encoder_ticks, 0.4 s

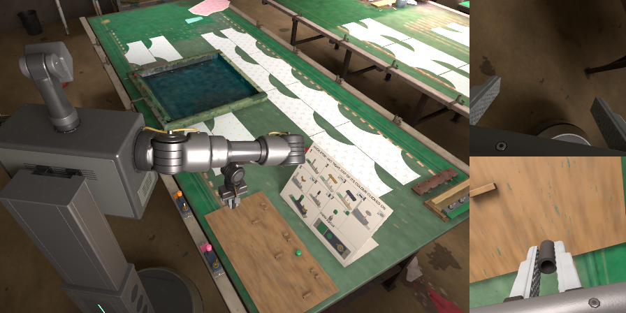R joints 63 66 -110 121 -54 -31 104, 294 -399 834, 0 0 -100, -54 84 0, 18. L joints 56 79 -99 117 -17 -26 -71, 429 426 894, 50 -18 -85, 0 -98 20, 110. Torso joints 848. Base. Camera -552 -537 1960, 71 11 -70, 15 -99 -1
2767,2798,792,3425,1436,1693,3231,18,2680,2943,922,3374,1850,1756,1235,110,848,0,0,2048

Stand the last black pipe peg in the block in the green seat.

2878,2658,799,3480,1282,1739,3462,0,2682,2944,923,3376,1847,1756,1237,110,847,0,0,2048
